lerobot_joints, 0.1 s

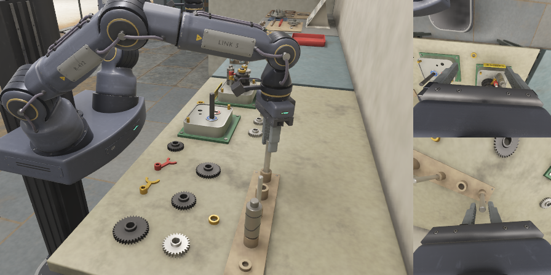R joints -12 59 3 49 -22 78 -10, 632 -98 968, 0 1 -100, -49 87 1, 28. L joints -5 -13 -22 113 -25 74 -11, 283 377 1068, 0 0 -100, 0 100 0, 110. Torso joints 518. Base. Camera 679 -784 1358, -25 84 -49, 96 29 0
{"right_j1.pos": -12.4, "right_j2.pos": 58.9, "right_j3.pos": 2.9, "right_j4.pos": 48.6, "right_j5.pos": -22.1, "right_j6.pos": 78.4, "right_j7.pos": -9.9, "right_grip.pos": 26, "left_j1.pos": -5.0, "left_j2.pos": -12.7, "left_j3.pos": -21.8, "left_j4.pos": 112.9, "left_j5.pos": -24.9, "left_j6.pos": 74.4, "left_j7.pos": -10.7, "left_grip.pos": 100, "t1.pos": 517.6, "forward.pos": 0.0, "left.pos": 0.0, "turn_left.pos": 0.0}

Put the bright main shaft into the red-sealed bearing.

{"right_j1.pos": -12.5, "right_j2.pos": 58.9, "right_j3.pos": 2.9, "right_j4.pos": 48.6, "right_j5.pos": -22.1, "right_j6.pos": 78.4, "right_j7.pos": -9.8, "right_grip.pos": 0, "left_j1.pos": -5.0, "left_j2.pos": -12.7, "left_j3.pos": -21.8, "left_j4.pos": 112.9, "left_j5.pos": -24.9, "left_j6.pos": 74.4, "left_j7.pos": -10.7, "left_grip.pos": 100, "t1.pos": 517.6, "forward.pos": 0.0, "left.pos": 0.0, "turn_left.pos": 0.0}
